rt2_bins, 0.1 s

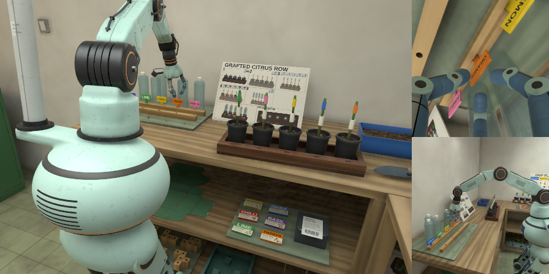R 674 166 115, 21 -6 -98, 98 0 21, 28, tips 0 -22 147, 19 11 147, -19 11 146. Base. Camera -594 -481 474, 86 33 -39, 36 -93 2

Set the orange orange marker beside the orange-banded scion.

0 130 127 124 128 128 128 219 128 131 127 124 125 126 132 126 126 128 128 128
